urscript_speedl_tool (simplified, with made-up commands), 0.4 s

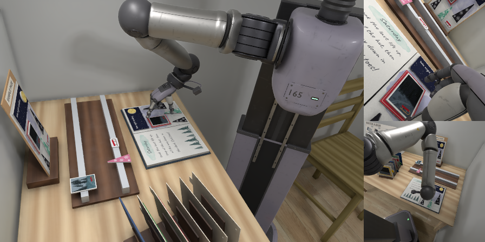R -15 583 791, 0 100 0, -92 0 -40, 55, tips 12 -7 104, 13 84 105, 5 37 62, -8 34 56. Base. Camera 623, 7 61 79, 99 -11 0

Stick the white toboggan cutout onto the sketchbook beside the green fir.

speedl(in_tool([-0.007, 0.153, -0.060, 0.00, 0.00, 0.05]), a=5)
rq_move(171)
set_thumb([0.000, 0.031, 0.001])
set_index([0.000, -0.036, 0.001])
set_middle([0.000, 0.000, 0.000])
set_ring([0.000, 0.000, 0.000])
set_base([0.000, 0.000, 0.000])
